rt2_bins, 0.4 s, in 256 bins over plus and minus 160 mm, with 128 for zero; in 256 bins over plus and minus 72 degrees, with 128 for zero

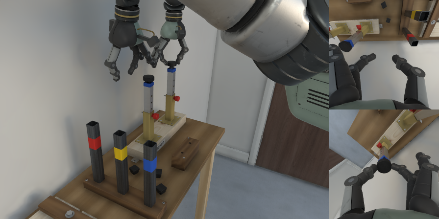R 635 -12 298, 0 0 -100, 31 95 0, 30, tips 0 -25 145, 23 78 145, 0 23 146, -23 84 143. L 510 266 343, 17 0 -99, -28 96 -4, 38, tips 0 28 145, 23 -99 132, 0 -27 146, -23 -100 131. Base. Camera -89 600 587, 69 -56 -47, -62 -79 3

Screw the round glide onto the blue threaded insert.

0 128 128 128 128 128 46 223 128 128 128 128 128 128 128 128 128 128 128 128 128 128 128 128 128 128 178 128 128 128 128 128 128 128 128 128 128 128 128 128 128 128
